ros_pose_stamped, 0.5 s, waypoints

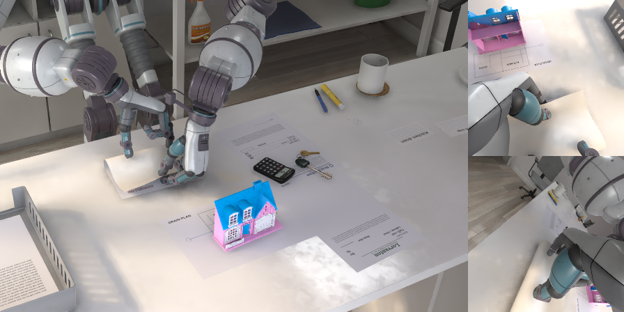R 742 -197 53, 25 -2 -97, 6 100 0, 57, tips 21 6 153, 22 111 154, 8 54 93. L 824 -192 23, -53 -41 -74, -80 -4 59, 0, tips 21 -53 153, 24 -70 155, 9 -55 80. Camera 2104 -780 1106, -69 42 -59, 49 87 5
right_pose: {position: {x: 0.7420, y: -0.1973, z: 0.0533}, orientation: {x: 0.032, y: 0.991, z: -0.005, w: 0.128}}
right_gripper: {position: 0.0566}
right_thumb: {thumb_x: 0.0215, thumb_y: 0.0056, thumb_z: 0.1534}
right_index: {index_x: 0.0215, index_y: 0.1106, index_z: 0.1542}
right_middle: {middle_x: 0.0084, middle_y: 0.0544, middle_z: 0.0933}
left_pose: {position: {x: 0.8239, y: -0.1922, z: 0.0230}, orientation: {x: 0.715, y: -0.599, z: -0.075, w: 0.352}}
left_gripper: {position: 0.0000}
left_thumb: {thumb_x: 0.0214, thumb_y: -0.0532, thumb_z: 0.1530}
left_index: {index_x: 0.0244, index_y: -0.0700, index_z: 0.1548}
left_middle: {middle_x: 0.0088, middle_y: -0.0554, middle_z: 0.0801}

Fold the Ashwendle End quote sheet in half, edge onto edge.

right_pose: {position: {x: 0.7211, y: -0.1956, z: 0.0234}, orientation: {x: 0.032, y: 0.991, z: -0.004, w: 0.130}}
right_gripper: {position: 0.0569}
right_index: {index_x: 0.0212, index_y: 0.1112, index_z: 0.1553}
right_middle: {middle_x: 0.0083, middle_y: 0.0542, middle_z: 0.0934}
left_pose: {position: {x: 0.8234, y: -0.1922, z: 0.0207}, orientation: {x: 0.716, y: -0.598, z: -0.077, w: 0.352}}
left_gripper: {position: 0.0003}
left_thumb: {thumb_x: 0.0226, thumb_y: -0.0650, thumb_z: 0.1491}
left_index: {index_x: 0.0264, index_y: -0.0594, index_z: 0.1514}
left_middle: {middle_x: 0.0088, middle_y: -0.0559, middle_z: 0.0795}
